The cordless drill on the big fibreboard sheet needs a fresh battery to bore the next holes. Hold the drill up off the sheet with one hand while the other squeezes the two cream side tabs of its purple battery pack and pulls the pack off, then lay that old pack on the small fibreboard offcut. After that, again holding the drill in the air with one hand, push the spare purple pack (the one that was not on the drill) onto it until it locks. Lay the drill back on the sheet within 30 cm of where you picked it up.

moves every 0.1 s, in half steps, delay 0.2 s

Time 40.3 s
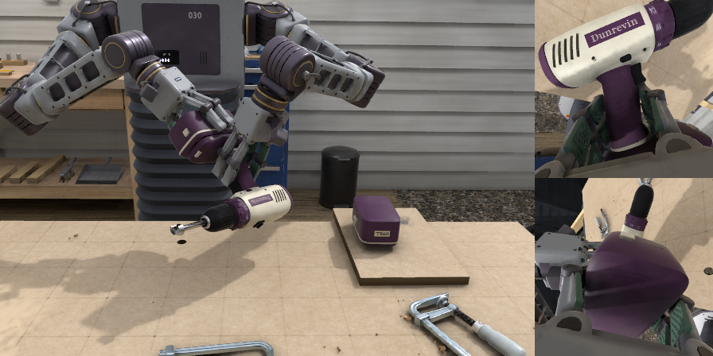C521 R474569475570566474442574534079e357570541 L490584467460591511435480426049e558552549

R500500500
R495494506
R490488512e502506504
R490484515e502506504
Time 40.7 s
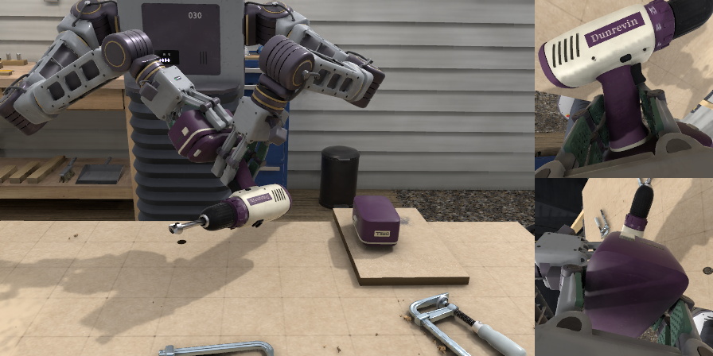C521 R473568475570567473442574534079e356570541 L489584468460591511435480427049e558552549

R491484513501498498500e499500502
R494486510
hold
hold
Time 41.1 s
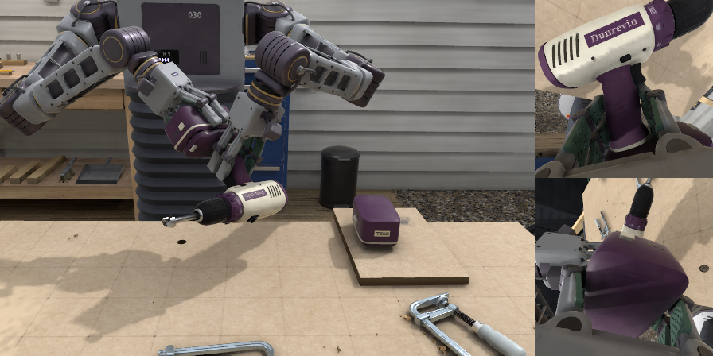C521 R472567477569567472442574534079e355571542 L488582469460591511434479428049e558551549

R498492506
R498492506
R499494504
R503500503501498498527
hold
